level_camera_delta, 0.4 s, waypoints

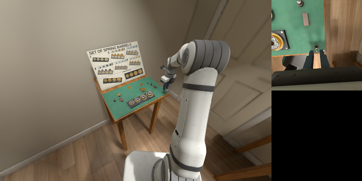R 243 542 590, 0 100 0, 85 0 53, 17. Base. Camera 595, 0 70 72, 100 0 0

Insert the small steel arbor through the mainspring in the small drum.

R497513503500500500500 B500500500
